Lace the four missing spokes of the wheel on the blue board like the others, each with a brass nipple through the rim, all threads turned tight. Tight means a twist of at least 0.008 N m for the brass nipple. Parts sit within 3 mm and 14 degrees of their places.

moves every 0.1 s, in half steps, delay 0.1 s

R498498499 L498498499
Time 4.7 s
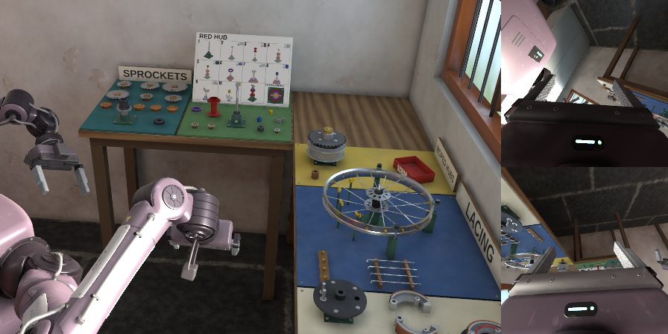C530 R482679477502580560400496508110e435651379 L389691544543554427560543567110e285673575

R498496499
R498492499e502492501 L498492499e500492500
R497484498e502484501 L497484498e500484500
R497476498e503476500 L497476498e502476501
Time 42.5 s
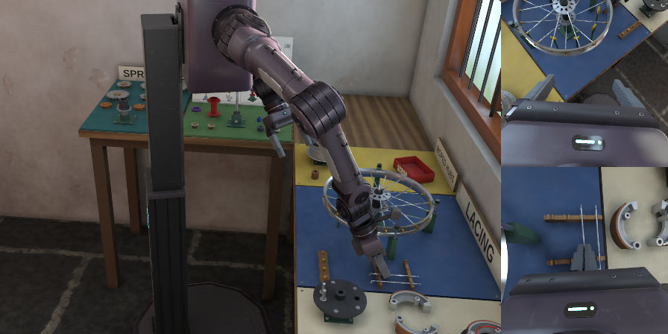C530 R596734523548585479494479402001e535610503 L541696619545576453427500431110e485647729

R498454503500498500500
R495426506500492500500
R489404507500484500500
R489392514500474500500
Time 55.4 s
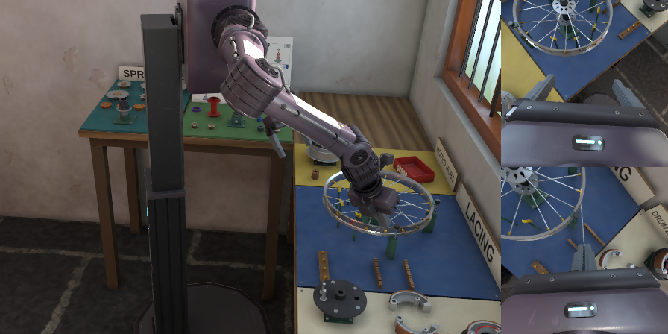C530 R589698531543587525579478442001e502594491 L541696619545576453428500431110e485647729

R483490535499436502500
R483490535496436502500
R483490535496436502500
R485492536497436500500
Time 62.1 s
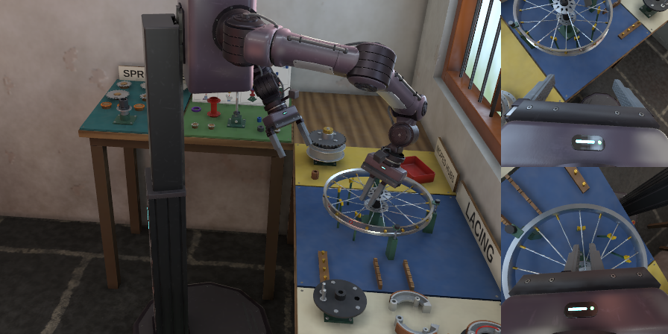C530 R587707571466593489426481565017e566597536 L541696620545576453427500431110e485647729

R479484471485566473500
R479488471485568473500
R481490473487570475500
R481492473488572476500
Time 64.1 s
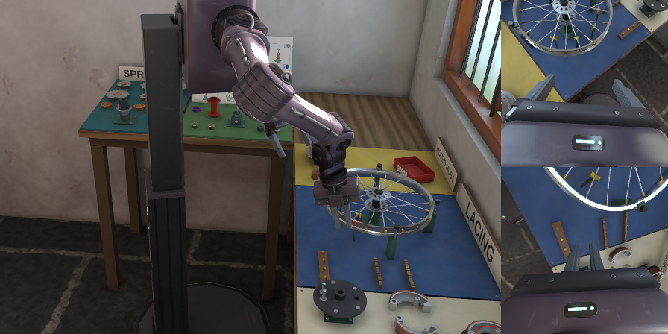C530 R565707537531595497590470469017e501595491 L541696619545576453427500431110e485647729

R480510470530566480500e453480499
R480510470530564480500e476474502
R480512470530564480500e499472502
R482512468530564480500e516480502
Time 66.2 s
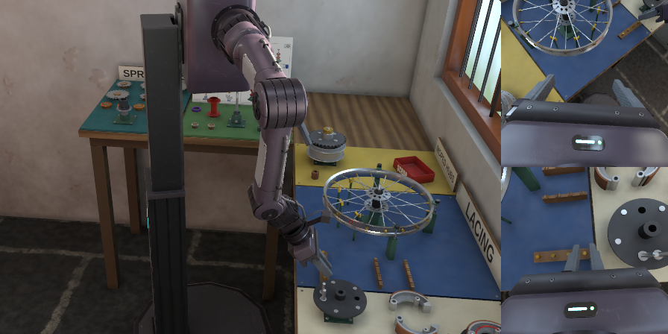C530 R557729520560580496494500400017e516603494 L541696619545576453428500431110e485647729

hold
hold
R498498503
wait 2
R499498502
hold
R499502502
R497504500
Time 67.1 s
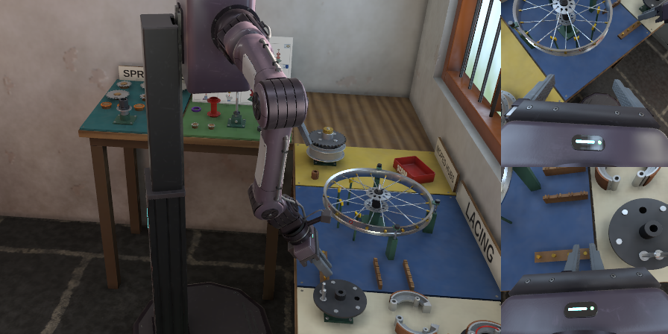C530 R557729520560580496494500400017e516603494 L541696619545576453427500431110e485647729

R497508500499500502500
R499510502
R499508502
R497508500
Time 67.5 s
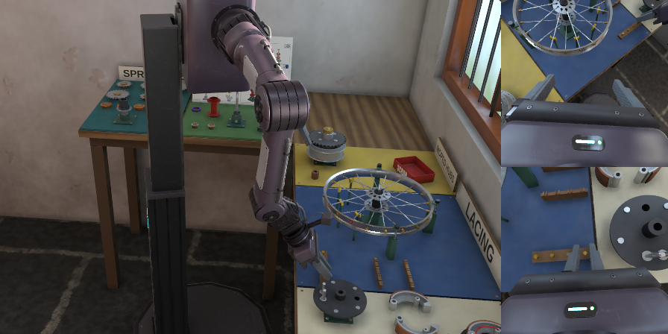C530 R557731520560580496494500400017e517605494 L541696619545576453427500431110e485647729

R496508502
R498506503
hold
R497500500
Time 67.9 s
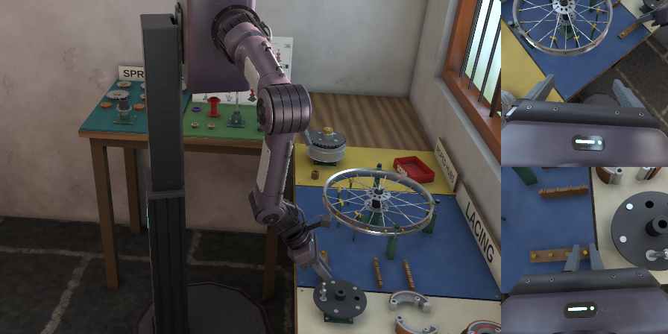C530 R557733520560580496494500400017e518606495 L541696619545576453427500431110e485647729

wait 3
R497498500500500500483
hold
R499498502
hold
hold
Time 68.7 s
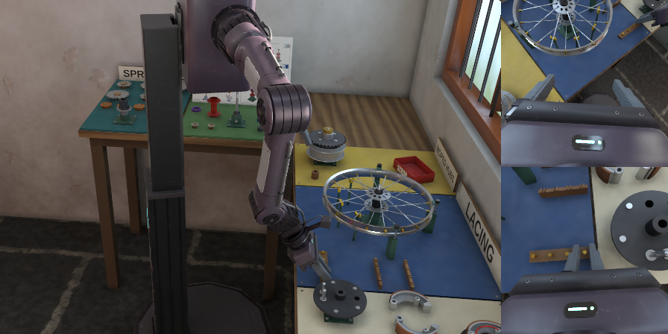C530 R557733520560580496494500400008e518606495 L541696619545576453428500431110e485647729

hold
R499486502498498499500
R498466503494492498500
R499458504486476499500
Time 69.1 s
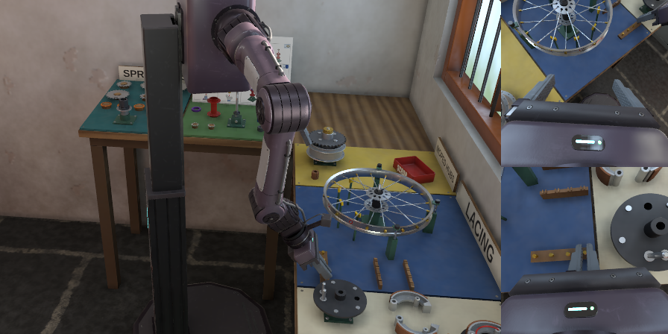C530 R557730520560580496496498400008e516604494 L541696619545576453427500431110e485647729

R499462507474458498500
R501470508465444496500
R503474510461440495500
R503476512459440494500
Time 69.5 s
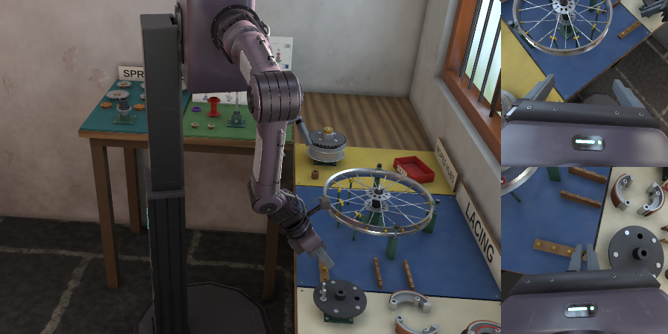C530 R558723522562578500533474409008e512598493 L541696619545576453427500431110e485647729

R502478514461440492500
R502480514460440489500
R503484515460440487500
R507488518461440485500
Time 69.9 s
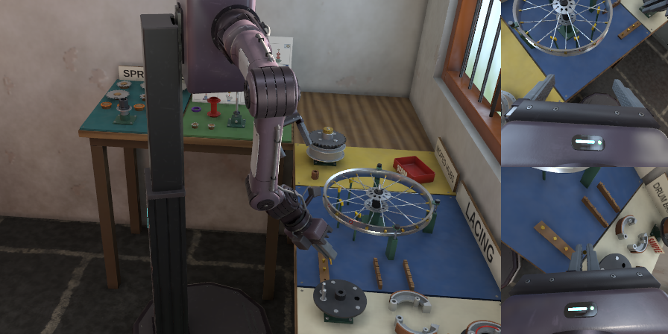C530 R559719525566575506565448445008e511597492 L541696619545576453428500431110e485647729

R505490519461440485500
R505490519459440484500
R505490519461442482500
R504490518461442482500
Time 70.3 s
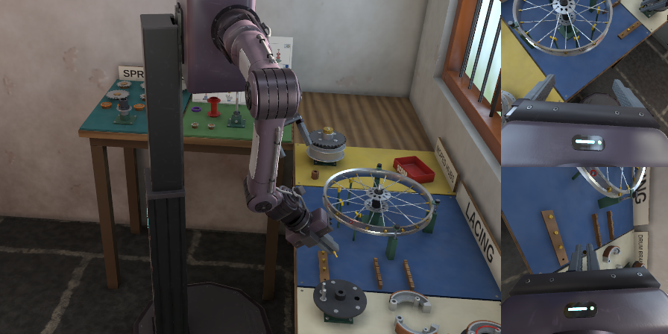C530 R561717528569570515572430495008e512598493 L541696619545576453427500431110e485647729

R503490520459440484500
R503492520461440482500
R504492521462442481500
R504494521462444478500
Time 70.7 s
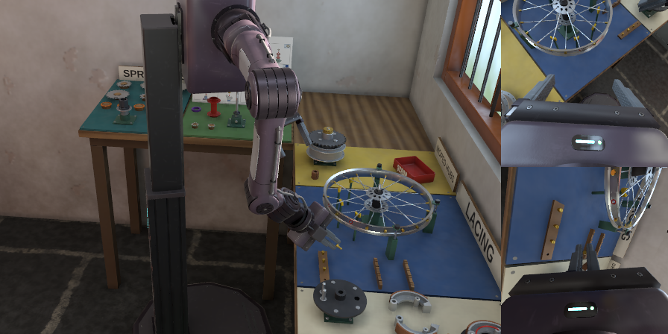C530 R562716533569567526553428546008e512597493 L541696619545576453427500431110e485647729

R504496518460444474500
R505498519462446468500
R505500519464448465500
R505500519465448463500
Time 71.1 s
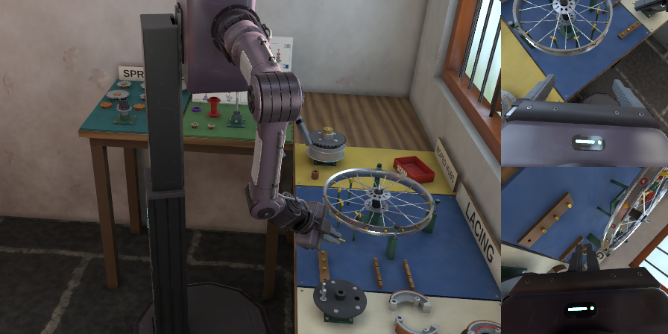C530 R563715536571561536511440579008e514601493 L541696619545576453428500431110e485647729

R504502521465448463500
R504502521464450462500
R504502521465450460500
R503504520467450461500
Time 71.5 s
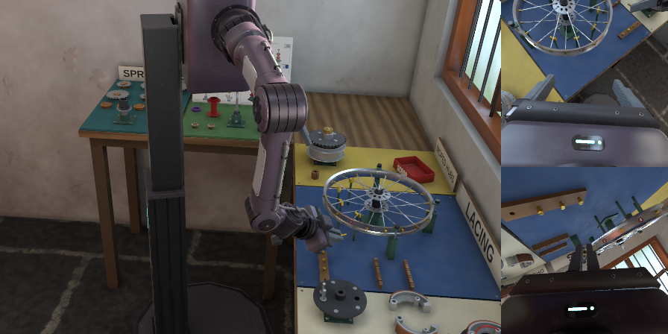C530 R565716541571552548464467587008e517607495 L541696619545576453427500431110e485647729

R501506521467452461500
R503510520468454463500
R504516521471458462500
R509516525479468468500
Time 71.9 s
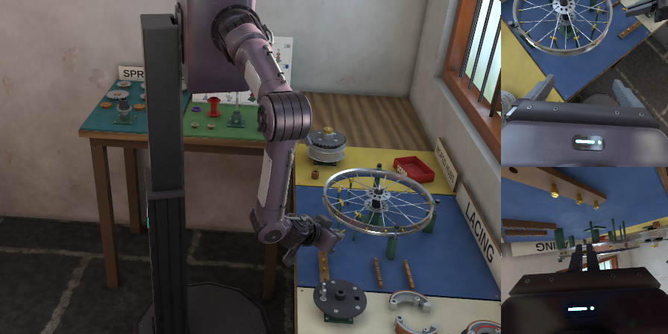C530 R566719545565545560431503572008e519613497 L541696619545576453427500431110e485647729

R516508532489482481500
R518500529495492491500
R514496521
R509494515
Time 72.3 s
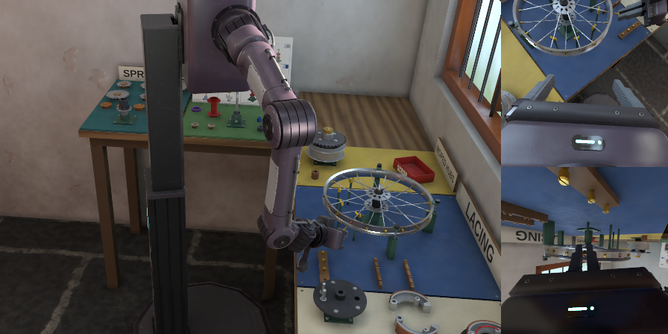C530 R570720550564543564426514565008e522616498 L541696619545576453428500431110e485647729

R504494511500500500500
R502496507
hold
hold
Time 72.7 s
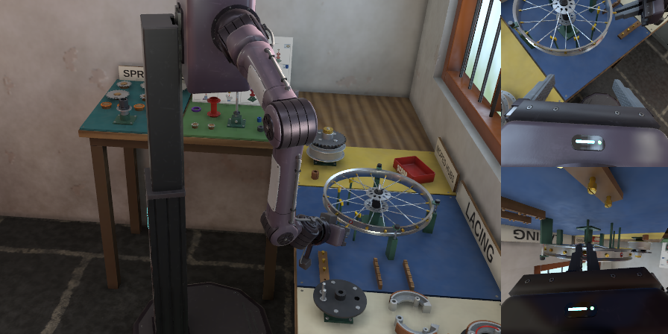C530 R571719552564543564426514565008e522615498 L541696619545576453427500431110e485647729

hold
R498498503
R498498506
R499498507
R502498507
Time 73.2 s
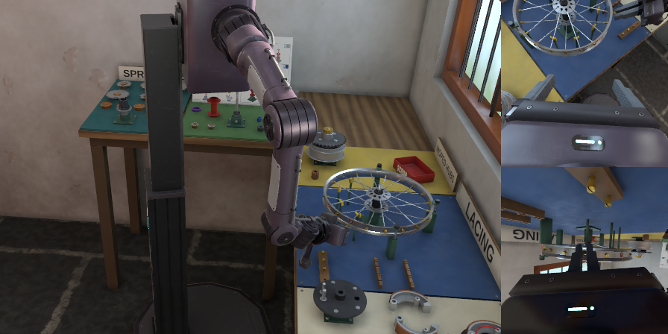C530 R572719553564543564426514565008e522615498 L541696619545576453427500431110e485647729

R502498507
R501498506
R501496506
R501496506
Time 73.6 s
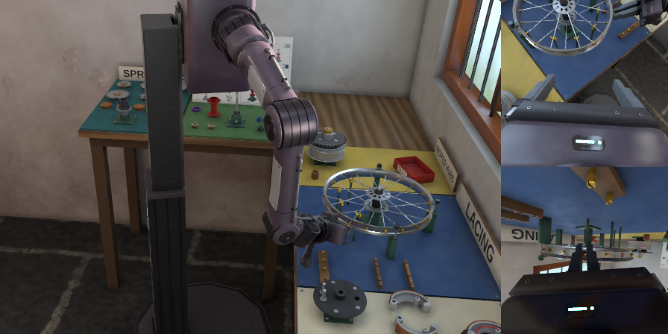C530 R572719554564543564426514565008e522615498 L541696619545576453427500431110e485647729

R502496507
R504496508
R504496508
R504498508e512500504
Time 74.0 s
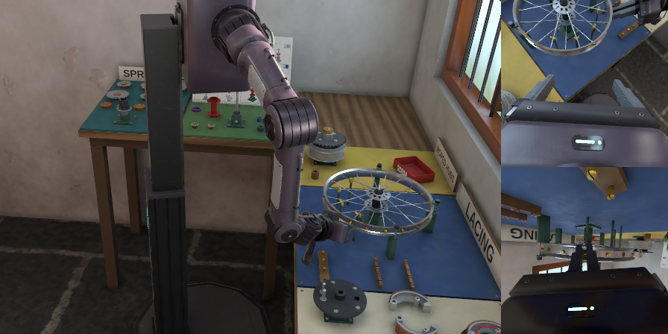C530 R574719555564543564426514565008e522615498 L541696619545576453427500431110e485647729

R502498507505498506500e510498503
R499496507515496517500
R496498505520494526500
R498498503522492527500
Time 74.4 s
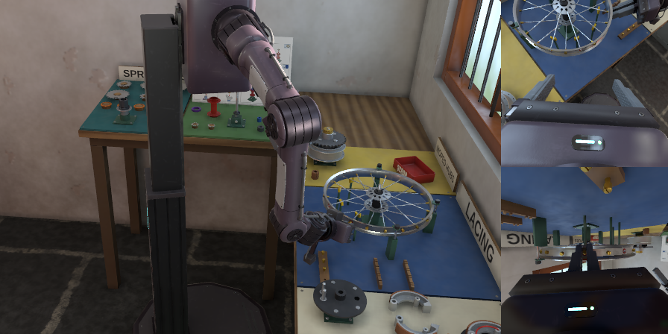C530 R574719556557544570423499564008e524614498 L541696619545576453428500431110e485647729

R496498502524492528500
R495498504524494528500
R495498504524494528500
R495498504524492528500
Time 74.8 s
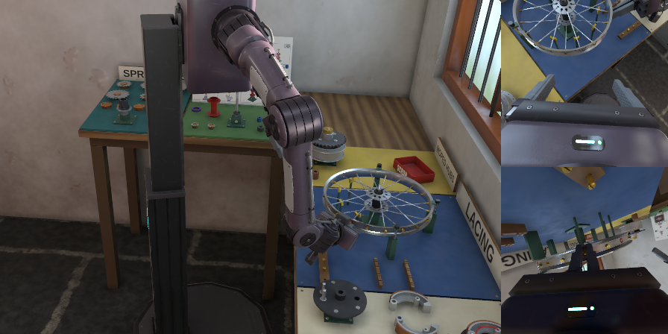C530 R574719556544541580423471557008e525615499 L541696619545576453427500431110e485647729

R495498504522492527500
R498498503522494527500
R496498502524494528500
R495498504524492528500
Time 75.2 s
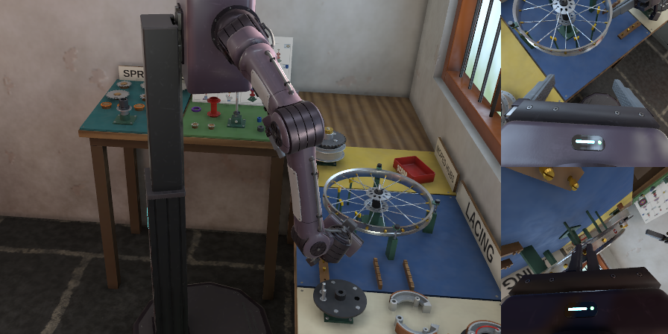C530 R573718556531533589429445545008e526621502 L541696619545576453427500431110e485647729

R494500501516494522500
R494500501507498511500
hold
hold
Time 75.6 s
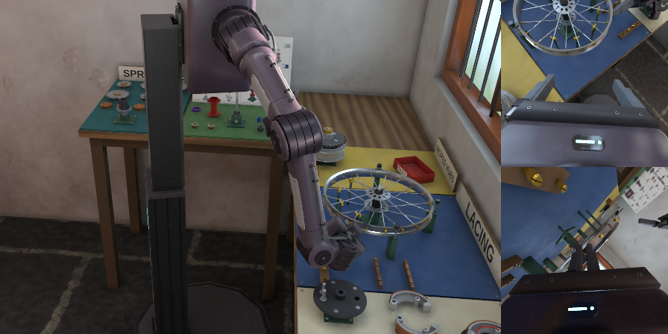C530 R573718556526529592434435539008e526624503 L541696619545576453428500431110e485647729

R497498500
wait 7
R497498500500500500510
R497498500500500500508
hold
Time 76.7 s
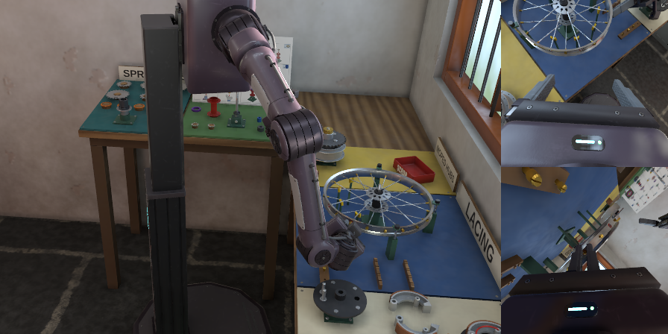C530 R573718556526529592435435539008e526624503 L541696619545576453427500431110e485647729

hold
hold
R496500499
R486500489497500500500
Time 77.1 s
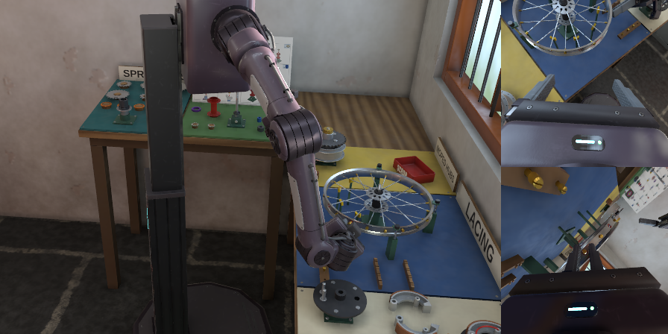C530 R573718556526529592435435539015e526624503 L541696619545576453427500431110e485647729

R487488487486500502500
R498472493472502506500e489402461
R504462498464504507500
R499464504460502509500
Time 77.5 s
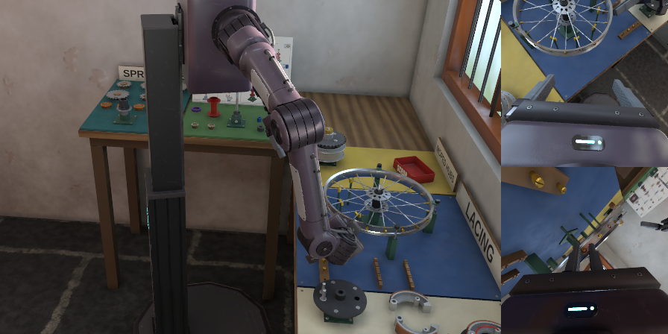C530 R572715553526542587437439549016e522607496 L541696619545576453428500431110e485647730

R499468507456502511500
R503476510452502513500
R504484511449502514500
R505490514449500514500
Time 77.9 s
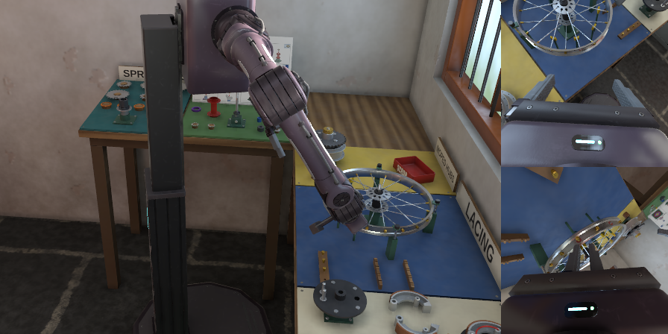C530 R573709555523571567443454568016e512597493 L541696619545576453427500431110e485647729

R506494512450500512500
R506498512454494507500
R506502512459488504500
R504506511464482500500
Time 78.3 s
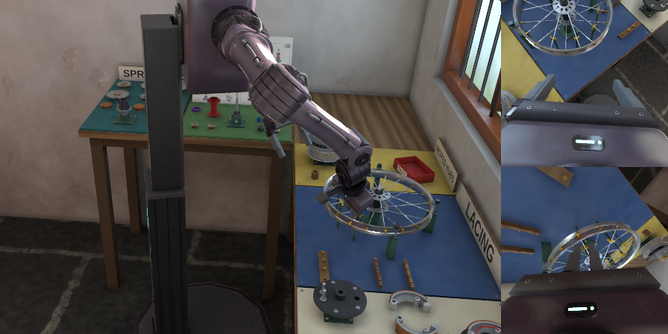C530 R575708557516591538444477579016e518599494 L541696619545576453428500431110e485647729

R505508509471478498500
R503510510477476497500
R501510508480476497500
R502508507481480498500
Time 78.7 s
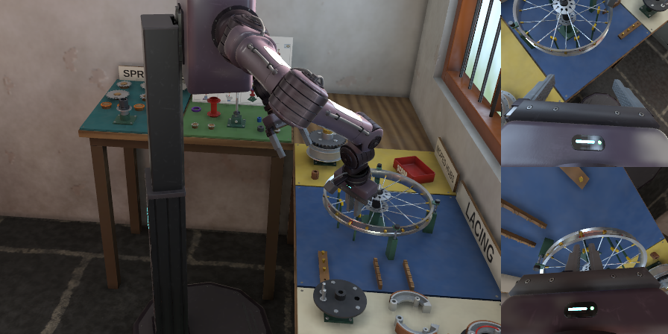C530 R577710559512597521431493572016e527603498 L541696619545576453428500431110e485647729

R502506507486484499500
R501508506493490499500
R498512503
R497512500
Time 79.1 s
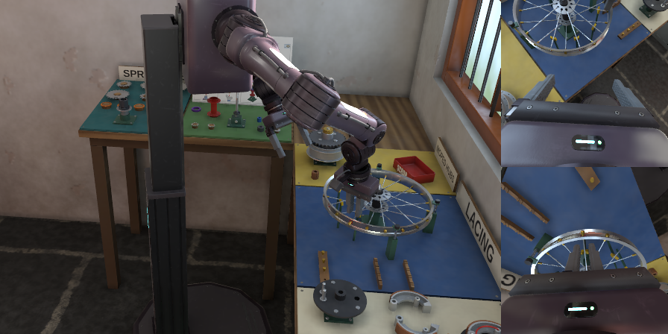C530 R577712560511599513424500565016e531605500 L541696619545576453427500431110e485647729

R497508500
hold
hold
hold
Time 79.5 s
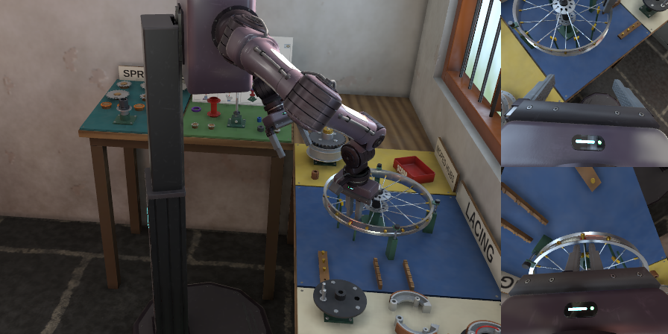C530 R577714560511598514424499565016e532605500 L541696619545576453427500431110e485647729

R497498500498500499485
hold
hold
hold
hold
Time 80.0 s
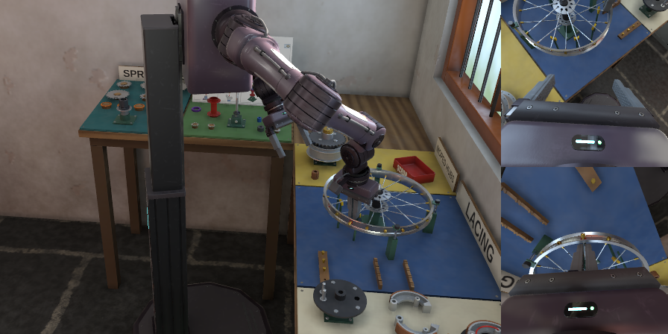C530 R577714560511599513424500565000e532605500 L541696619545576453428500431110e485647729

hold
R495500504
R492502507500504500500
R492506507500506500500
R495510504
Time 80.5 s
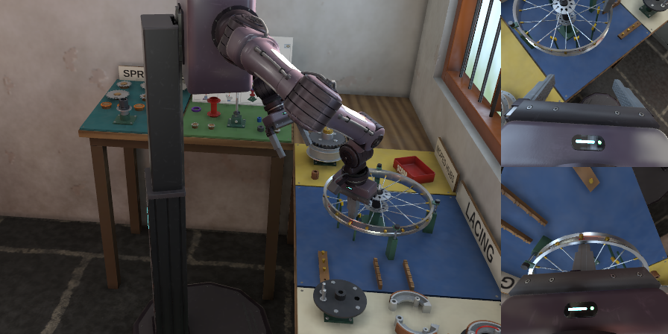C530 R577714561511599513425500566000e532605500 L541696619545576453427500431110e485647729

R500508497500498500500
R506504492501490498500
R511502489500486500500
R514502488498486499500
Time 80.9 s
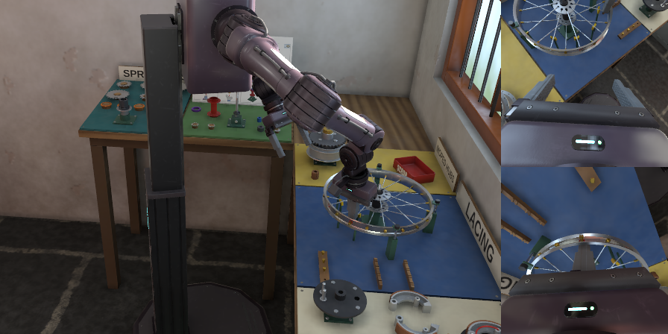C530 R578715560511598514422500562000e532605501 L541696620545576453427500431110e485647729

R512500491
R502494497500498500500
R494492505500506500500
R482492514500516500500
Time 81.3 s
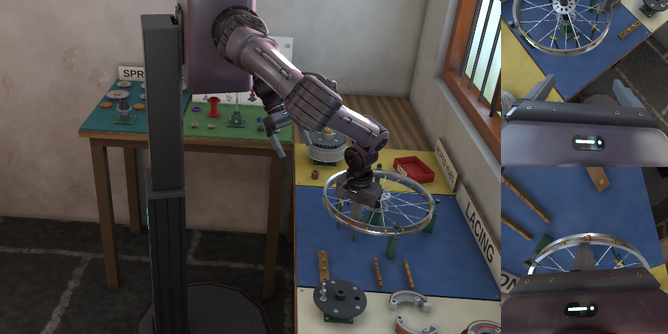C530 R579715559510598514420500561000e532605500 L541696619545576453428500431110e485647729

R479498514500516500500
R488506509498508499500
R500508500500500500500
R509504492500492500500
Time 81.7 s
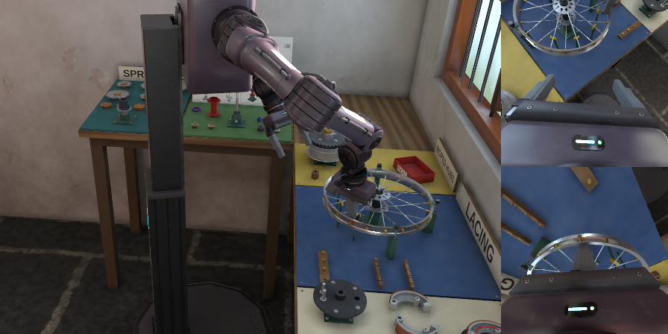C530 R576715561511599513425500566000e532606501 L541696619545576453427500431110e485647729

R513502490500486500500
R513502490500486500500
R512500491500490497500
R502494497500498497500
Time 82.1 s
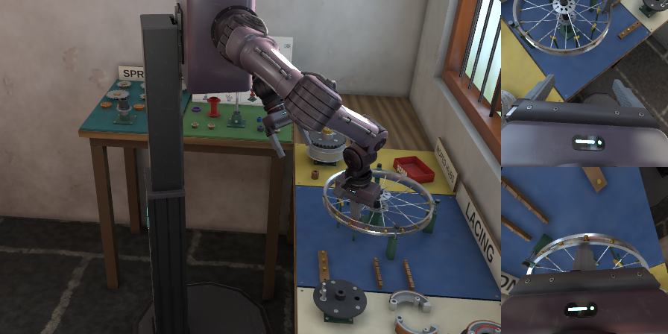C530 R579715559510598514419500559000e532606501 L541696619545576453428500431110e485647729

R494490505500508500500e504490501
R482492514500516500500e503492500
R482500514500516500500
R487508507
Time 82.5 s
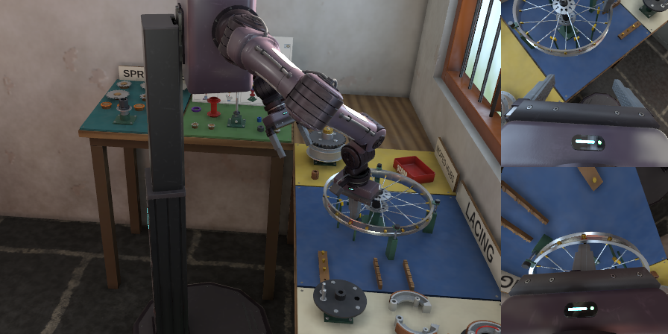C530 R577715560511598513425500566000e532605500 L541696619545576453427500431110e485647729

R499508502500498500500
R508504493500490500500
R513502490500486500500
R514502488498486499500
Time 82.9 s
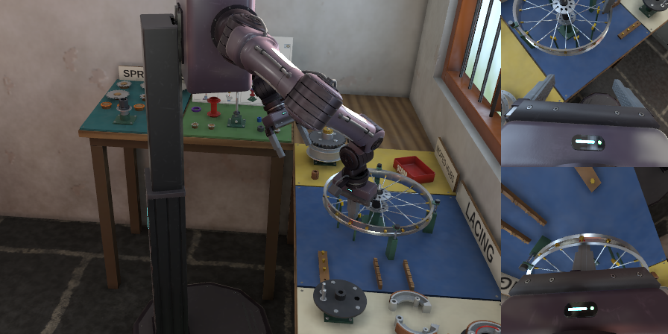C530 R578715560510598514421500562000e533605501 L541696619545576453427500431110e485647729

R511500493
R502494497
R494490505500506500500
R482492514500516500500
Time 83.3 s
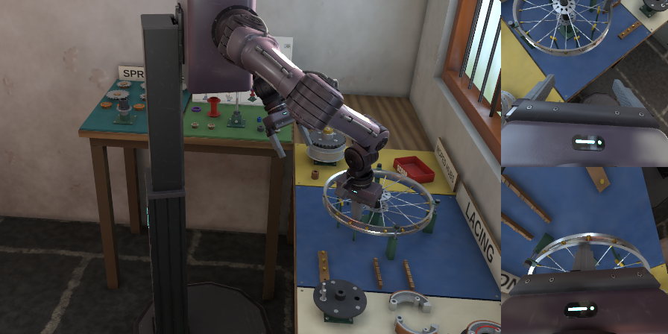C530 R579714559510599514421500561000e533604501 L541696619545576453428500431110e485647729

R479500514500516500500
R488508509
R499510502500500500500
R508504493501492498500
